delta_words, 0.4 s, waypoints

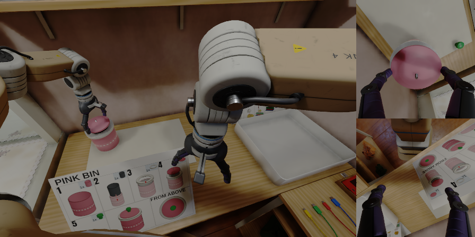R 59 376 177, 0 100 0, -95 0 32, 126, tips 0 -74 146, 0 74 147. L -395 503 481, -9 100 1, -24 -1 -97, 104, tips 0 62 146, 0 -58 147. Base. Camera 679, 0 70 71, 100 0 0

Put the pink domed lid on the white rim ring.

R near 1 L left 2 down 5 away 5 tipaway 1 close 14t500486501i500523501 B500500500
